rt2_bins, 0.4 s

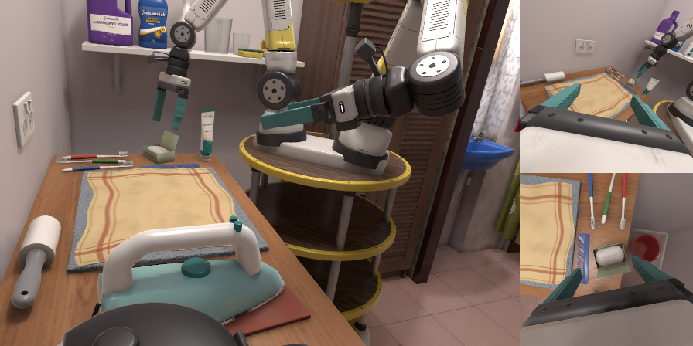R 302 -435 973, 19 -8 -98, -40 -91 0, 110. L 590 50 1116, -6 -94 -35, -100 4 6, 110. Camera 1251 290 1250, -87 -36 -34, -41 91 10

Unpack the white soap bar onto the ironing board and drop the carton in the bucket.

0 123 123 105 128 128 131 0 128 128 128 128 128 128 0
